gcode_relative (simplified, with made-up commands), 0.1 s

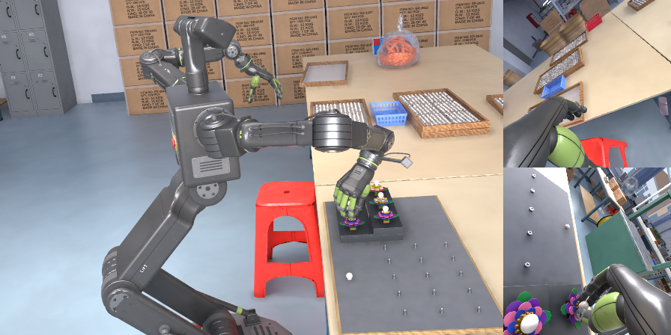R 379 -278 78, -12 16 -98, -82 -57 1, 10, tips 15 34 125, 21 58 126, 4 59 126, -13 52 122, -28 54 109. L 314 456 254, 0 0 -100, -100 0 0, 96, tips 15 12 123, 21 -106 124, 4 -106 125, -13 -107 122, -28 -104 102. Base. Camera -154 -1725 815, 17 92 -35, 97 -21 -9

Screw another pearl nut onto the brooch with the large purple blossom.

T1 G91 G1 X0.3 Y0.2 Z-1.3 A-0.1 B0.0 C0.7 S6.0
T2 G91 G1 X-0.1 Y0.5 Z-0.2
